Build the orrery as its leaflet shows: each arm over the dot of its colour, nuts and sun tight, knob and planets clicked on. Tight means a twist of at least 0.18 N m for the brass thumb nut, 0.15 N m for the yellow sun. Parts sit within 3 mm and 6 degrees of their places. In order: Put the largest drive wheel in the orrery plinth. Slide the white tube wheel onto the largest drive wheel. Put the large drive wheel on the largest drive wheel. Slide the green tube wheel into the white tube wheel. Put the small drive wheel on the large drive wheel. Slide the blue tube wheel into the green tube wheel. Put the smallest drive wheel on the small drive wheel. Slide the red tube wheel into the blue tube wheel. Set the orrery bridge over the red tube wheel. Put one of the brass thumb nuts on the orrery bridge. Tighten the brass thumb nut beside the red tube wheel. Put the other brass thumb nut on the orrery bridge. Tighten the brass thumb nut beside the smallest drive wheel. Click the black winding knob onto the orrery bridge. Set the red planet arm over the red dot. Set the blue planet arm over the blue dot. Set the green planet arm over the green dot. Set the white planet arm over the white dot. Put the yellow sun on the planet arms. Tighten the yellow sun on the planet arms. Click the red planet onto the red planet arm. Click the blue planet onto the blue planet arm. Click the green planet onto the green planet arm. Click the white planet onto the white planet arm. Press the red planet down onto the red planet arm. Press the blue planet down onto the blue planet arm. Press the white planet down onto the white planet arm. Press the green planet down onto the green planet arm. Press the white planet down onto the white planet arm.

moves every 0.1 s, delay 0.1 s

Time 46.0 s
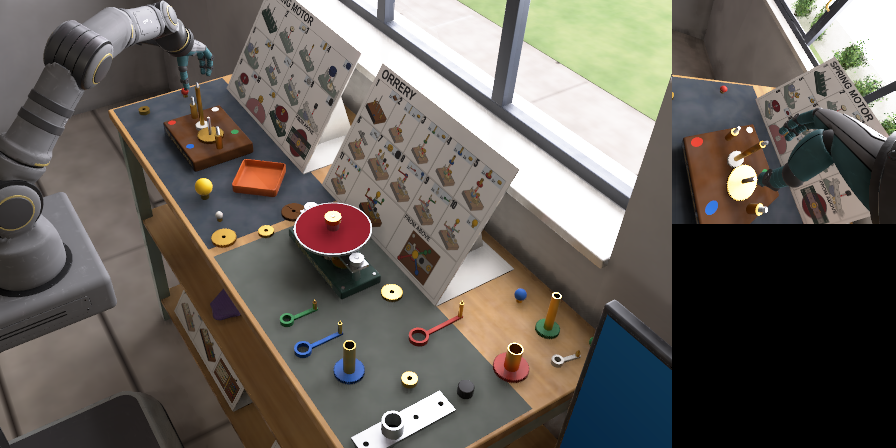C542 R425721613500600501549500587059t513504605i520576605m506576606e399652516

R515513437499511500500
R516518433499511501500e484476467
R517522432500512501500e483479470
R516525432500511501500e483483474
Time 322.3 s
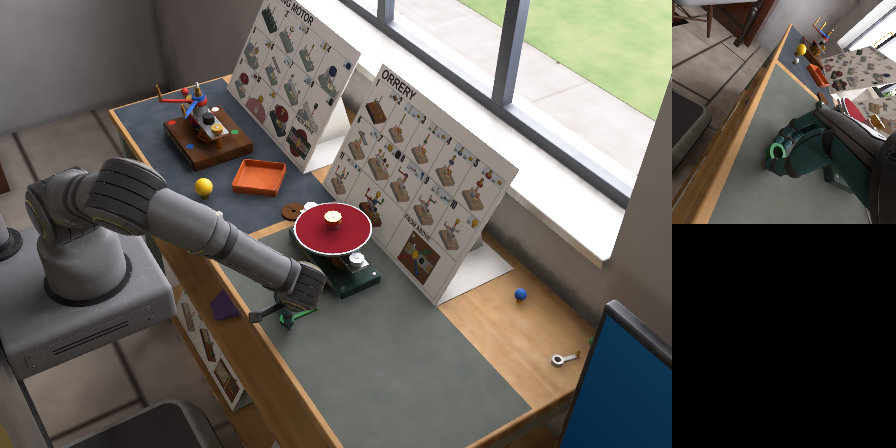C542 R479761473499600500478499598020t512523605i520554606m506556605e433661438

hold
Rt502514496
Ri498491497
hold
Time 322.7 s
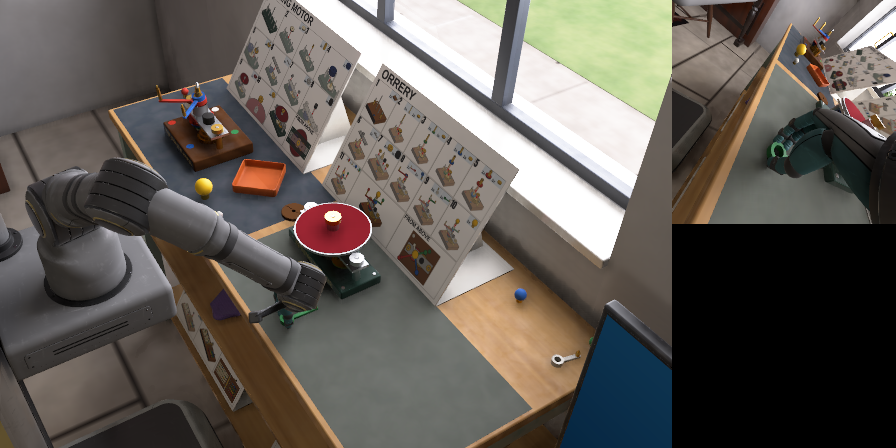C542 R479762473499600500478499598018t512525605i521555606m505556605e433661438

hold
hold
R499490502
R497479506500501500500
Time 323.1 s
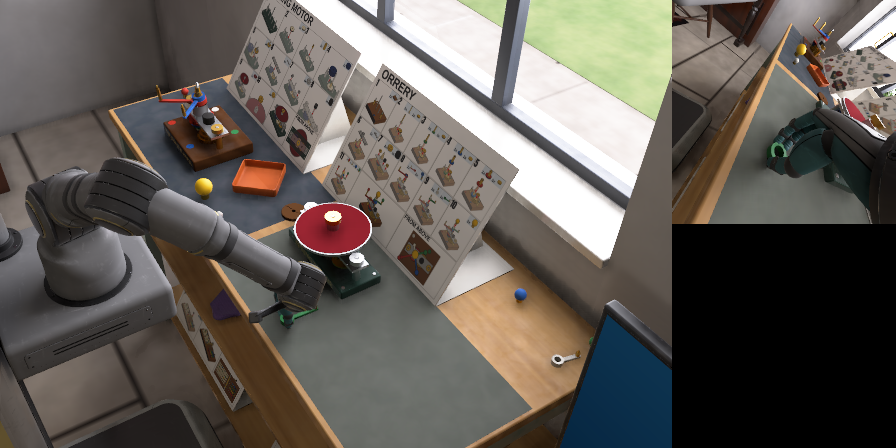C542 R479762473499600500478499598018t512524605i520554606m505556605e433661438

R489467516500503500500
R481461528500505500500
R473460541500507500500
R469462549500508500500
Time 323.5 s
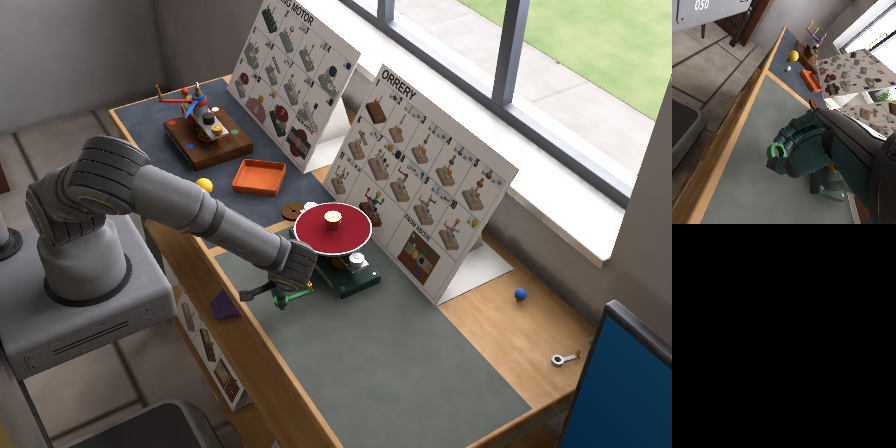C542 R476751479500600500482500598018t512524605i520554606m505556605e428654440

R466467554500509500500
R465471557500509500500
R465474559500509501500
R466476560501509501500
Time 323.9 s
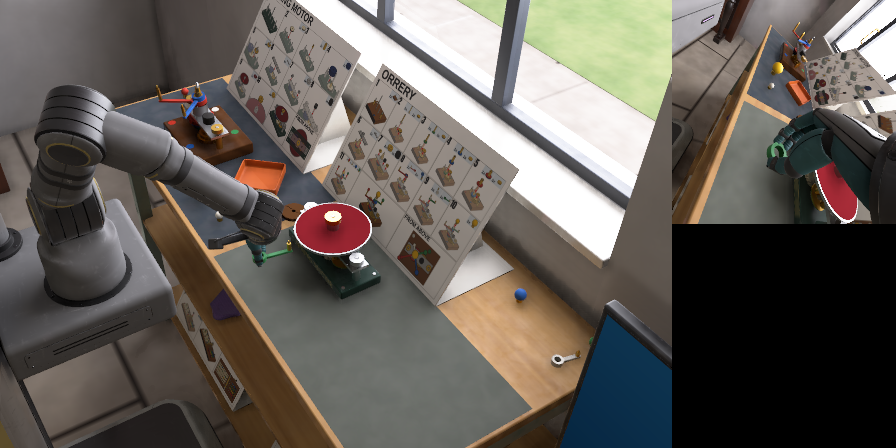C542 R465741496501600500491500600018t512524605i520554606m505556605e417642450

R469479557501509501500e466478546
R471482554501508501500e469485534
R472484553500508501500e475493514
R472484557501509501500e482498498
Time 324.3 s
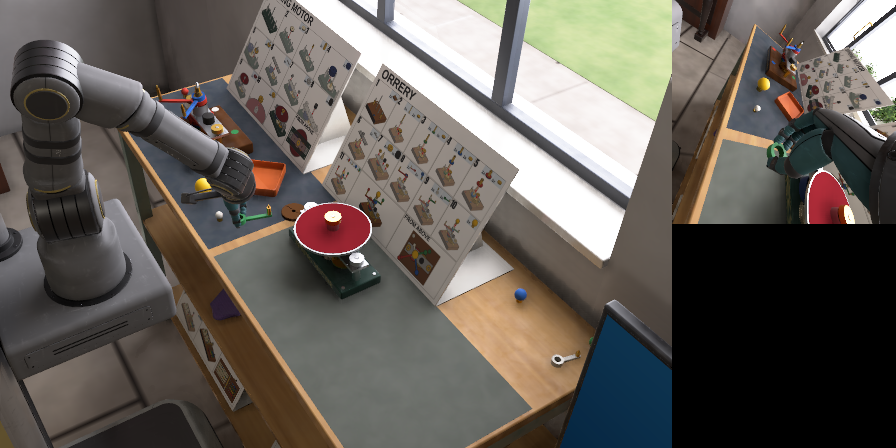C542 R455734514500600500501500600018t512524605i520554605m505556605e406634465

R472482561501510500500e487499495
R472481564501510499500
R473481566501510499500
R475482567501510500500e500498516
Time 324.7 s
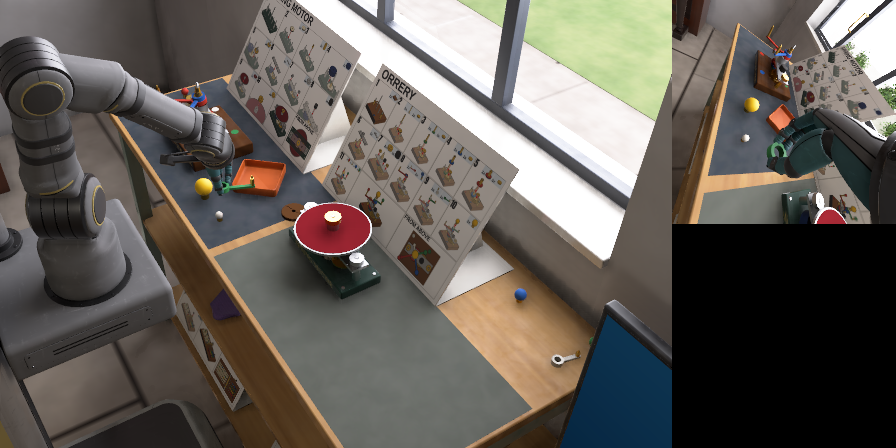C542 R446729533500600499512501599018t512524605i520554605m505556605e401633466

R476483569502510500500e501498524
R476484570502510500500e499498532
R477484571502510499500e494499540
R478485571502510500500
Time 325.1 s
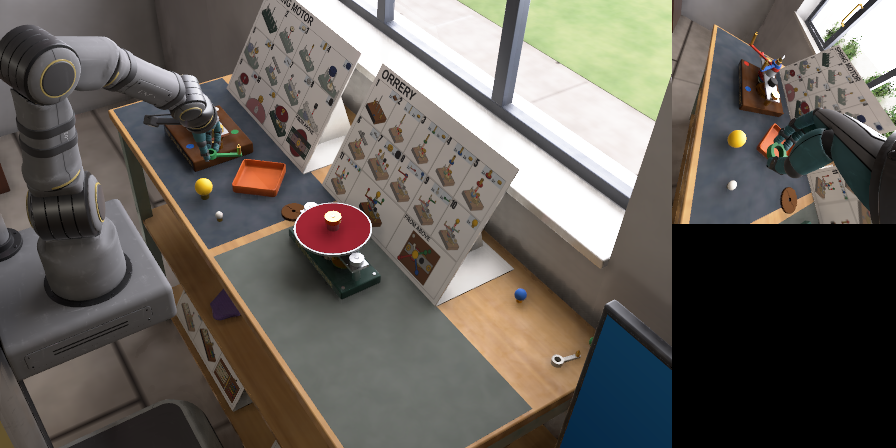C542 R438725554499600499523501597018t512524605i520554605m505556605e401632473

R480486571502510500500
R481488571502510500500e468509559
R482489572501510499500e461516561
R483490573501510499500
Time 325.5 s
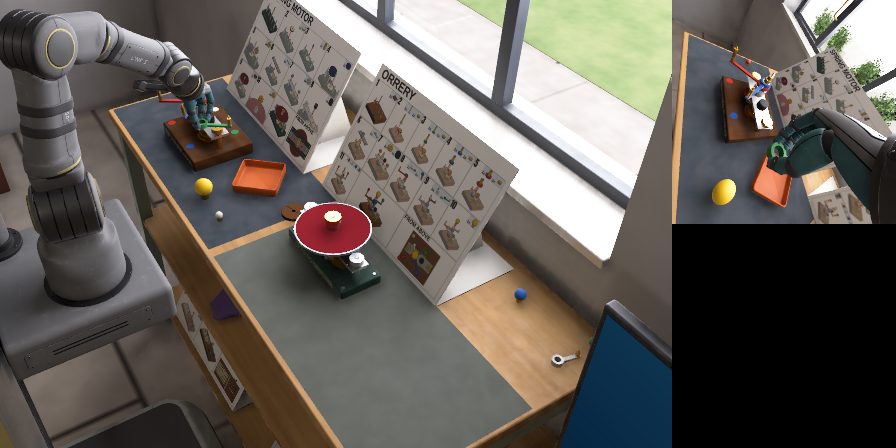C542 R431721576499600499534501594018t512524605i520554605m505556605e396633489

R484491574502510499500
R486494574502510499500t501514496m501494498
R487499573502509499500
R489504571501509500500
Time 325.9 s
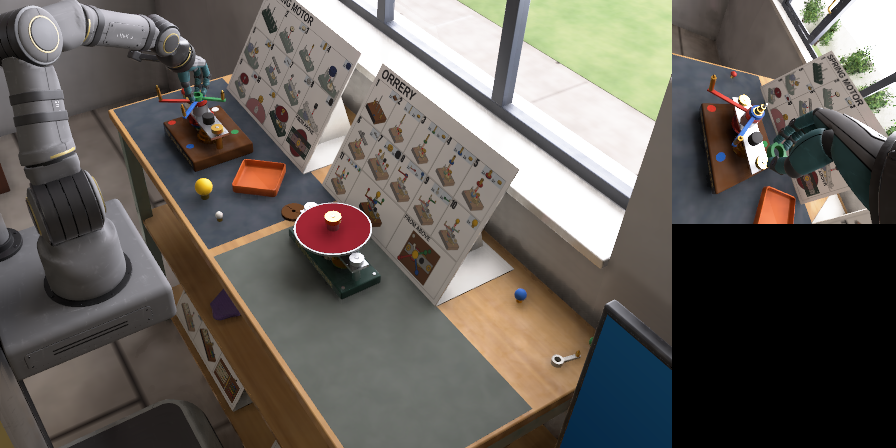C542 R426719599500600499544501590018t512524605i520554605m505556605e383641509

R491510561501508500500
R494516545
R496516527502503500500
R498510513
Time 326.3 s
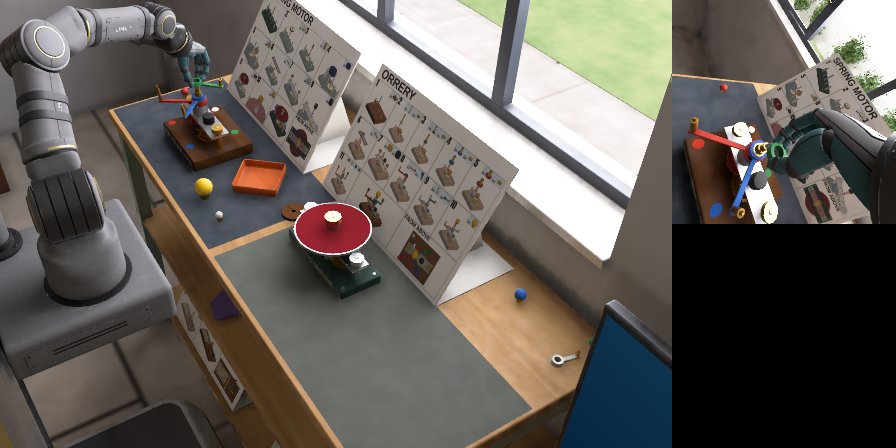C542 R423723618499600499551501586018t512524605i520554605m506556605e378656525

R499505506
hold
hold
hold
hold
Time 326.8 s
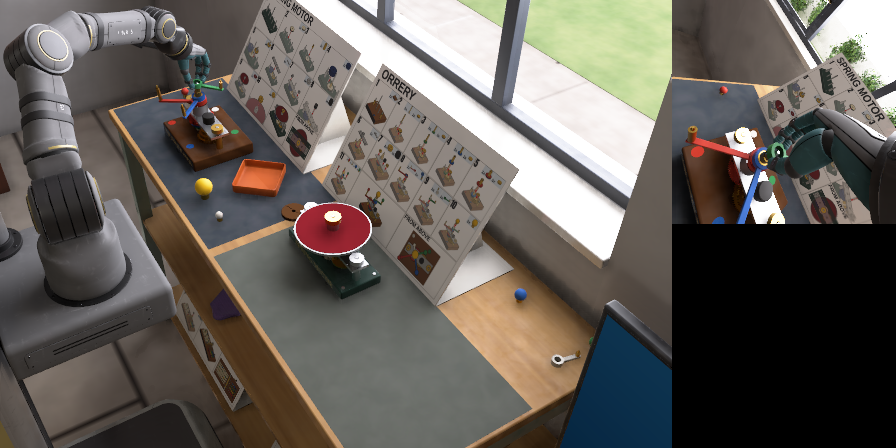C542 R423726620499600500552500585018t512524605i520554605m506556605e378659528

hold
hold
hold
R501499499
hold
Rt503515496
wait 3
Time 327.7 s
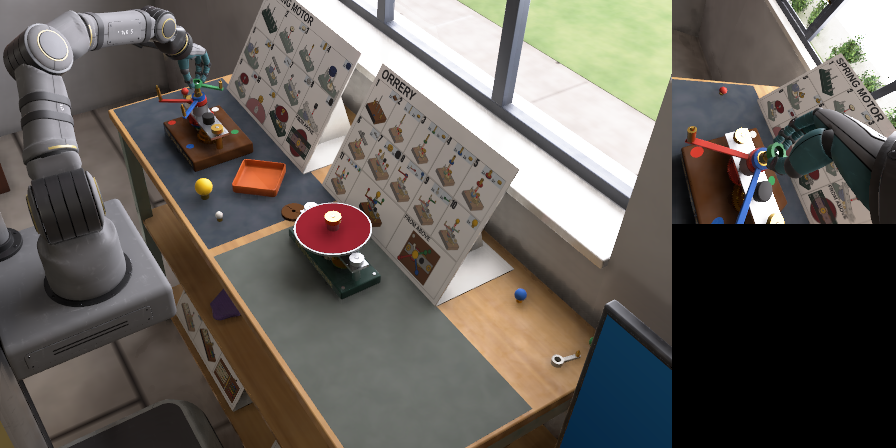C542 R423725620500600501552500586018t512524605i520554605m506556605e378659528

hold
R501499499
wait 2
R501501499
R501506499500501500500
R501510500
R501512500
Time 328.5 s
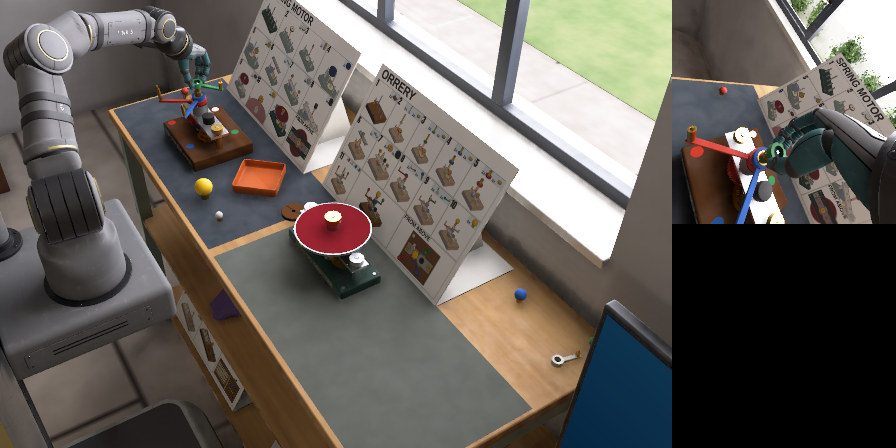C542 R423726620500600501552500585018t512524605i520554605m506556605e378659528

R501510500500493500500
R501507499500481500500
R501503499500483500500
R501502499500500500500
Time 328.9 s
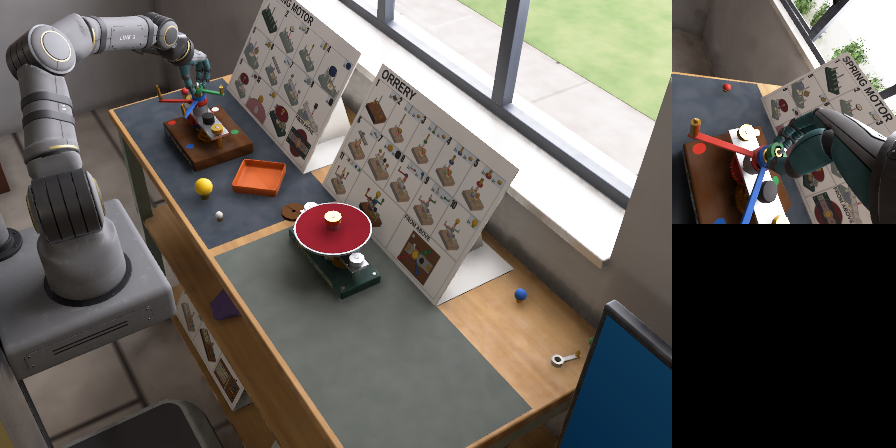C542 R423729620500600500547500588018t512524605i520554605m506556605e380659528

R500501500500521500500
R500501500500534500500
R500500500
R501498500501504499500
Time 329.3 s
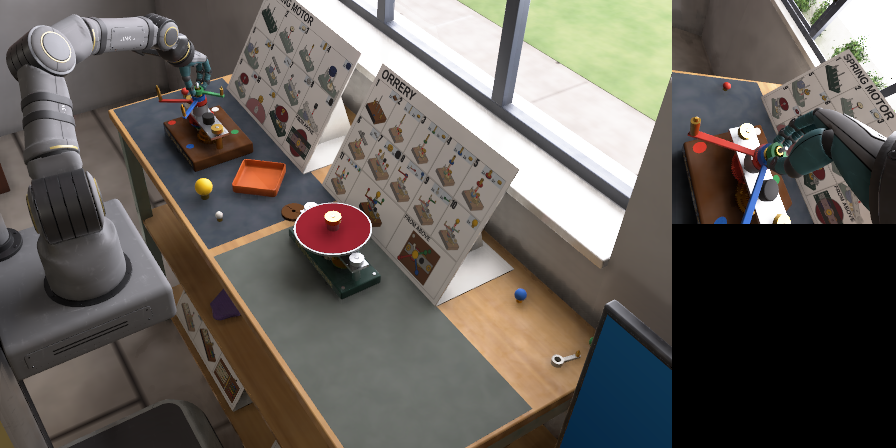C542 R423730620499600500555501584018t512524605i520554605m506556605e377662529

R501499499501487499500
R501502499500485500500
R500503499500491500500
hold
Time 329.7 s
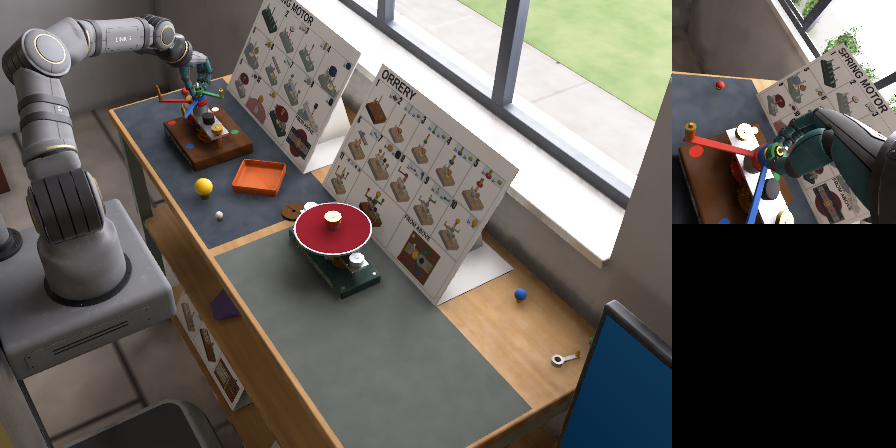C542 R423730620500600500555500584018t513524605i520554605m506556605e377662529

hold
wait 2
R501501500500499500500
R501503500
hold
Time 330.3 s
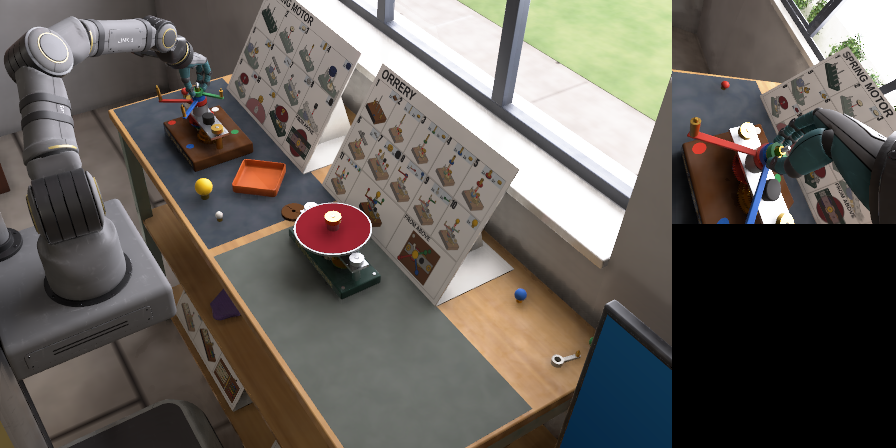C542 R423731620500600500552500585018t513524605i520554605m506556605e378661529

R501502499t502512497i499494499m500496499
Rt501504499i500498499m500499499
Rt500499500i500501500m500501500
Rt500499500m500501500
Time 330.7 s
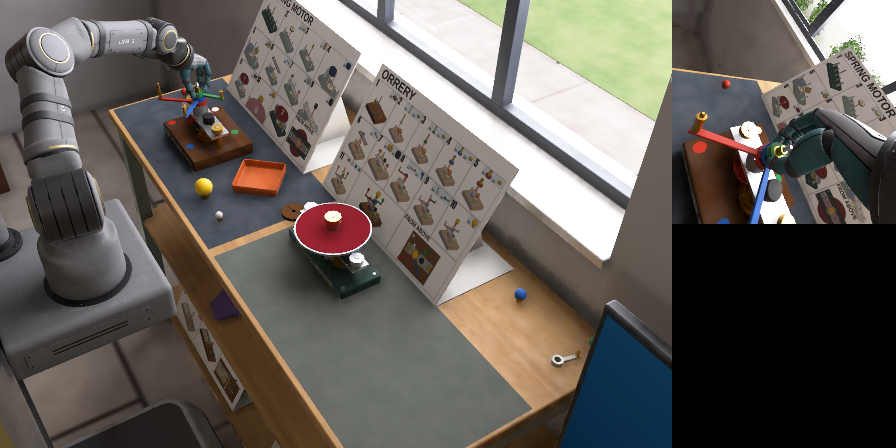C542 R423732620500600500552500585019t513524605i520555606m506556605e378661529

Rt500498500i500502500m500502500
Rt500498500i500502500m500502500
Rt500494500i500505500m500505500
Rt500495500
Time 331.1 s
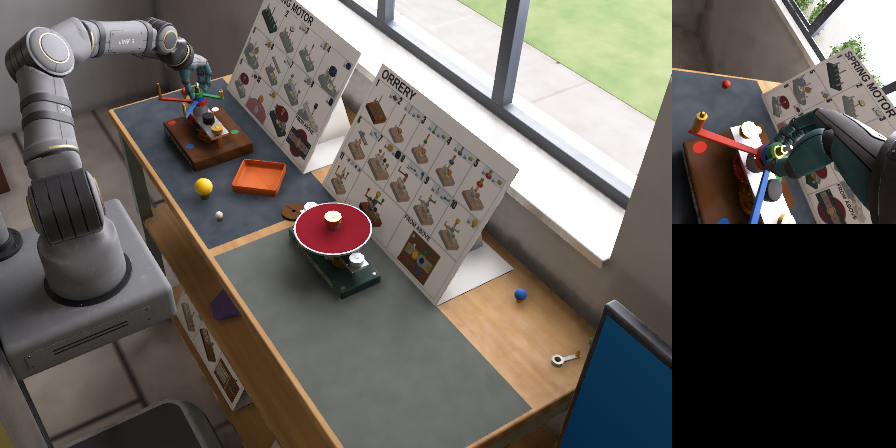C542 R423732620500600500552500585024t513521605i520557606m506558605e378661529

Rt500497500m500502500
hold
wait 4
R501493499
R501486499
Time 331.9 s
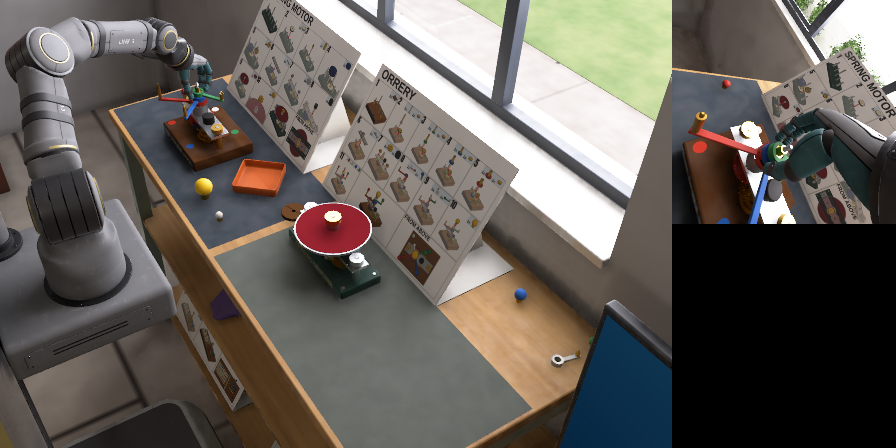C542 R423732620500600500552500585032t513517605i520561606m506562605e378661529

R501476499
R501470500
R501469500
R500474500
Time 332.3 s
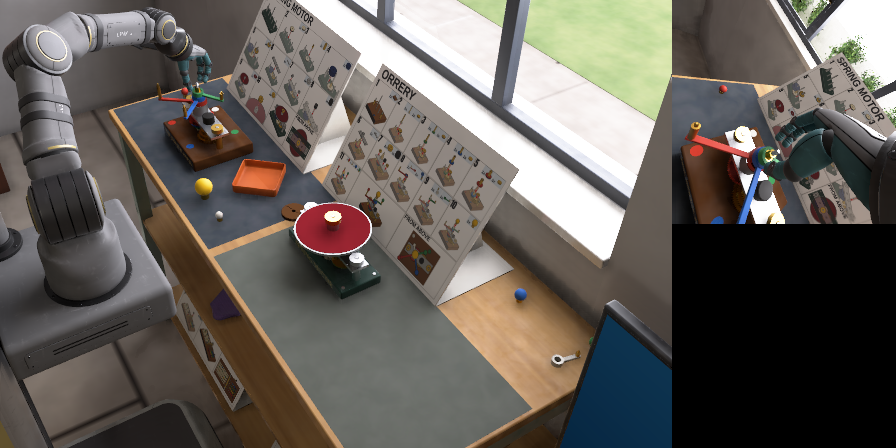C542 R423725620500600500552500585032t513517605i520561606m506562605e378660528

R501483499
hold
R501497499
hold
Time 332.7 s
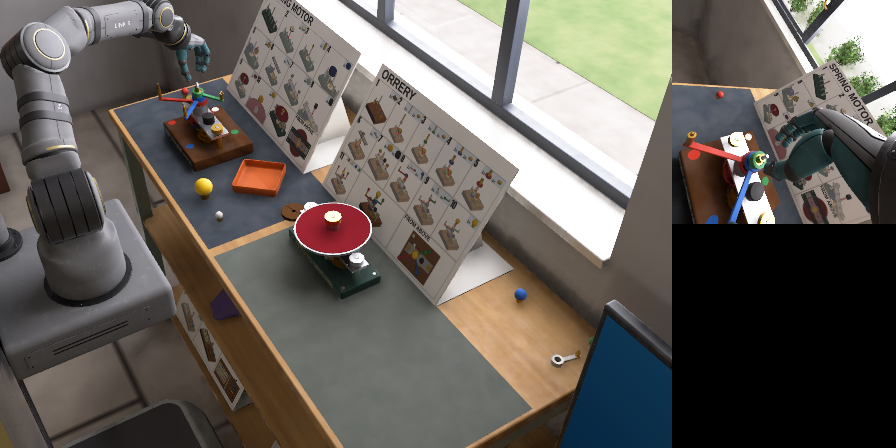C542 R423719620500600500552500586032t513517605i520561606m506562605e378658527

hold
B500498500
B501491500
B502480500
B503469500
